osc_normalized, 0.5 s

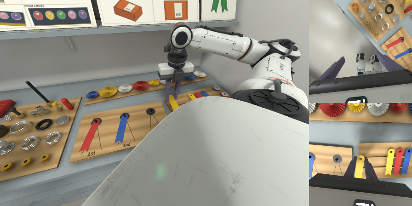R 286 -407 73, 0 -1 -100, -65 -76 1, 29. L 381 198 248, 0 0 -100, 30 -95 0, 128. Base. Head -52 46. Camera 120 -63 415, 43 -55 -72, -78 -62 0

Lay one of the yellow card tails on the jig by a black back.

[0.243, 0.543, -0.031, 0.003, -0.007, -0.248, 0.62, 0.000, 0.000, 0.000, 0.000, 0.000, 0.000, -1.00, 0.000, 0.000, 0.000, 0.000, 0.000]
